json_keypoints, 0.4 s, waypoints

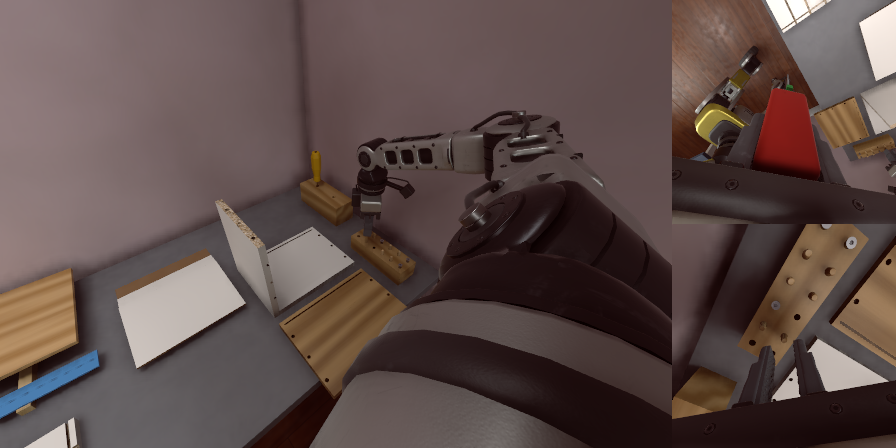R 348 -589 856, 0 1 -100, -50 86 1, 22. L 327 52 1237, -14 -8 -99, 51 -86 0, 42. Base. Head -55 40. Camera 89 -70 1349, 44 -63 -64, -82 -57 0
{"right": {"points": [347.6, -589.6, 976.3, 358.1, -606.8, 856.2, 337.1, -570.7, 856.4]}, "left": {"points": [343.3, 61.6, 1355.8, 342.5, 25.7, 1237.2, 310.9, 78.8, 1237.5]}, "base": [0.0, 0.0, 0.000], "head": [-0.964, 0.695]}

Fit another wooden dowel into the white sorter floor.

{"right": {"points": [348.0, -588.6, 939.4, 358.5, -606.2, 819.3, 337.6, -570.0, 819.5]}, "left": {"points": [342.9, 61.3, 1356.8, 339.6, 29.8, 1238.3, 313.2, 74.2, 1238.4]}, "head": [-0.962, 0.695]}
